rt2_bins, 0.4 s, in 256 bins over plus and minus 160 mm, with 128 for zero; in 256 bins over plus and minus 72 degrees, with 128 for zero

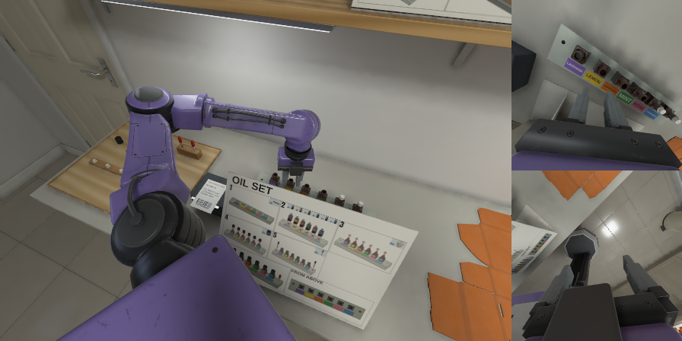R 310 -279 1242, 0 0 -100, 0 -100 0, 94. L 433 326 997, 1 -1 -100, 77 -64 1, 30. Base. Head 53 50. Camera 97 62 1537, 39 51 -77, 80 -60 0

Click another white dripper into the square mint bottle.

0 128 128 128 128 128 128 0 74 205 128 128 128 128 174 128 128 128 128 128
